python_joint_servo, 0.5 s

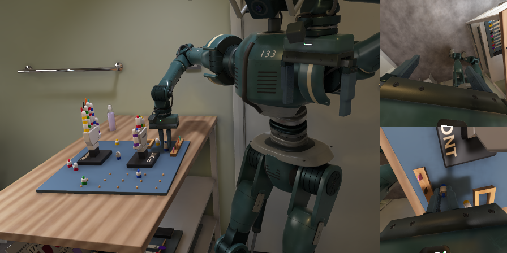R joints 92 105 -120 137 -112 71 -9, 228 -384 41, 0 0 -100, 70 -71 0, 16. L joints -3 120 23 105 124 -99 25, 352 386 373, 0 0 -100, 0 -100 0, 110. Torso joints 439. Base. Camera 891 771 552, -53 -78 -32, -81 58 -7
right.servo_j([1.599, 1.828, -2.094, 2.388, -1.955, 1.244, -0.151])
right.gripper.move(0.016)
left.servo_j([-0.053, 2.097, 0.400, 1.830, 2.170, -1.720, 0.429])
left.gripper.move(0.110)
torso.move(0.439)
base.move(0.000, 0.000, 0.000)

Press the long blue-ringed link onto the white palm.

right.servo_j([1.719, 1.875, -1.891, 2.452, -1.740, 1.492, -0.187])
right.gripper.move(0.000)
left.servo_j([-0.054, 2.097, 0.400, 1.830, 2.170, -1.719, 0.429])
